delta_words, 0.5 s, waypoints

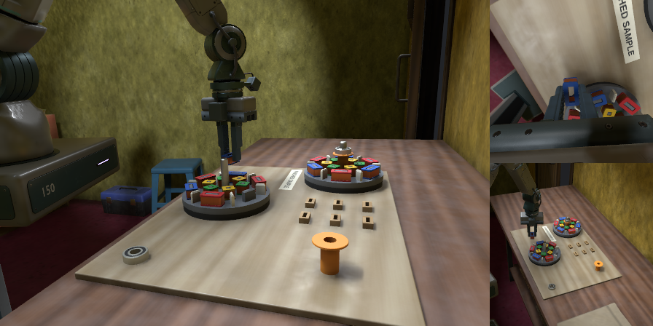R -38 165 727, -1 100 0, 82 0 -57, 20. Camera 1042, -1 25 97, 100 5 0

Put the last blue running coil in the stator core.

R right 21 up 57 near 89 cw 7 close 20
